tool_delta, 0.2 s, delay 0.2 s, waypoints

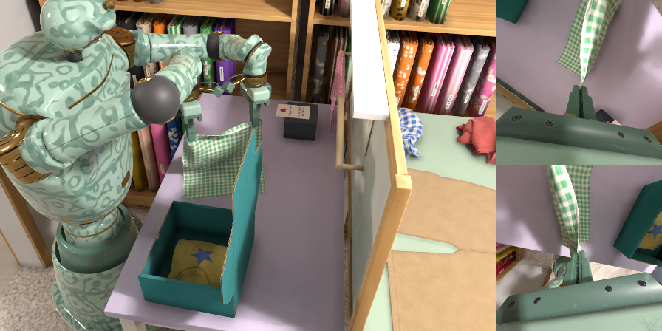R -159 751 973, 1 100 -9, 34 -9 -94, 2. L 19 750 1039, 1 100 -9, -34 9 94, 3. Base. Camera 944, 0 66 75, 100 0 0

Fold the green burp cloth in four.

R503515443494504482502 L500513440506497481502 B499499500
